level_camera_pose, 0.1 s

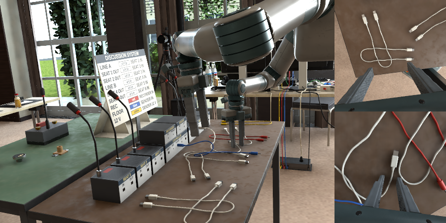R 282 501 1486, 0 100 -1, 94 1 35, 32. L 80 278 1005, 10 99 -4, 40 0 92, 90. Base. Camera 516, -2 21 98, 100 8 0
R571625622500600499594501535032 L520569501510599496540500592090 B500500500

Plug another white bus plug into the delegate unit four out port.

R571626622500600499594501535040 L520570501
